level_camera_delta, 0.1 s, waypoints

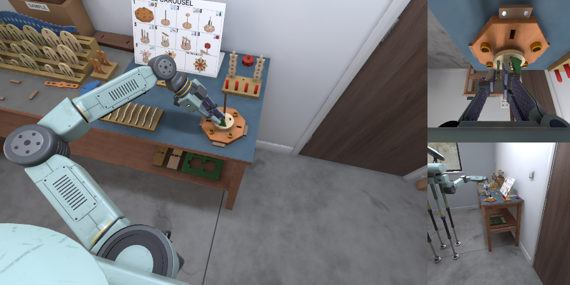R 12 607 462, 66 74 -16, 25 -1 97, 13. Base. Camera 1541, 0 86 51, 100 0 0

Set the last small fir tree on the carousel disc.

R476488497499500500508 B501500500
